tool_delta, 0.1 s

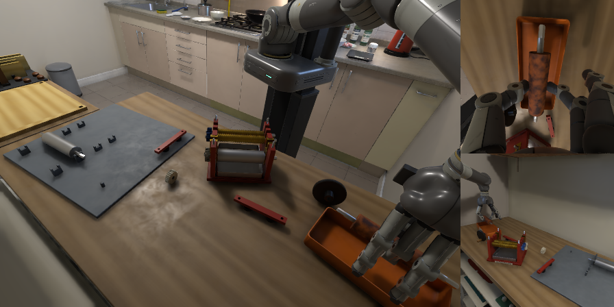R 337 371 208, 0 100 1, -69 1 -72, 30, tips 0 -26 175, 30 95 177, 0 27 177, -30 99 175. Base. Camera 480, 4 65 76, 100 -7 0

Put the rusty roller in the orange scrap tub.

R500501508500501500485t500526488i500500500m500456478r500500500 B500500500
